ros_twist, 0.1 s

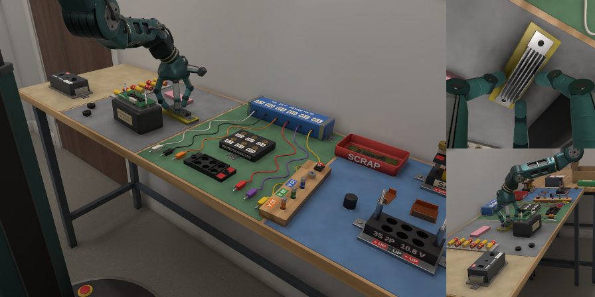R 206 442 836, 0 0 -100, -67 -75 0, 46, tips 0 -32 152, 27 16 152, -26 15 152. Base. Camera 417 -583 1272, -5 87 -49, 100 7 2

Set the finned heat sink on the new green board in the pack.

twist: {linear: {x: -0.001, y: 0.004, z: -0.006}, angular: {x: 0.00, y: 0.00, z: 0.00}}
gripper: {position: 0.051}
thumb: {thumb_x: 0.000, thumb_y: 0.000, thumb_z: 0.000}
index: {index_x: 0.000, index_y: 0.000, index_z: 0.000}
middle: {middle_x: 0.000, middle_y: 0.000, middle_z: 0.000}
cmd_vel: {linear: {x: 0.000, y: 0.000}, angular: {z: 0.00}}
